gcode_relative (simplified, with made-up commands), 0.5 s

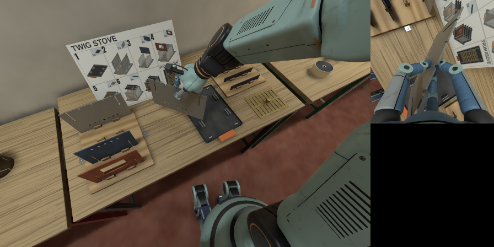R 410 184 169, 22 48 -85, 86 -51 -7, 0, tips 0 -9 146, 4 4 145, -4 4 144. Camera 41 202 615, 47 -6 -88, -12 -99 0

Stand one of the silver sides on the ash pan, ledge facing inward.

G91 G1 X25.4 Y-132.2 Z-1.4 A0.2 B0.3 C-21.9 S39.9
